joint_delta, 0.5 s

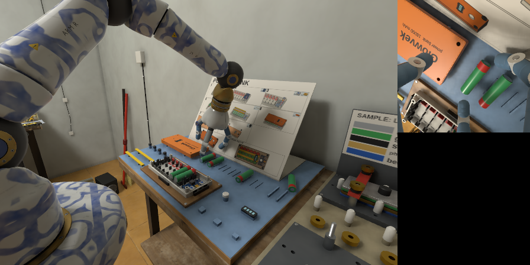R joints -38 44 -41 93 54 66 55, 541 168 920, -6 34 -94, 17 -92 -35, 85, tips 0 -51 147, 44 26 147, -43 25 147. Torso joints 530. Base. Camera 197 -349 1184, 48 81 -33, 86 -51 -1

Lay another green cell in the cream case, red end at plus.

R502498512526517484483501t500500500i500500500m500500500 B500500500
